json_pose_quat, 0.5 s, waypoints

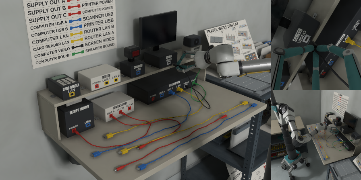R 482 -626 1041, 76 -46 -46, -41 21 -89, 6, tips 0 -11 200, 8 4 201, -7 4 201. Base. Camera 107 860 1621, 35 -84 -42, -93 -38 -1
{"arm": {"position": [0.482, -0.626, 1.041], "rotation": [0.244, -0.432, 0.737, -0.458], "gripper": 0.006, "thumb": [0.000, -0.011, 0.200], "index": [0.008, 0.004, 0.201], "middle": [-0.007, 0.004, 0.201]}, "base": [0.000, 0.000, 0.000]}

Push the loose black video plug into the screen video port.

{"arm": {"position": [0.496, -0.634, 1.042], "gripper": 0.000, "thumb": [0.000, 0.001, 0.197], "index": [0.002, -0.008, 0.196], "middle": [-0.006, -0.005, 0.199]}}
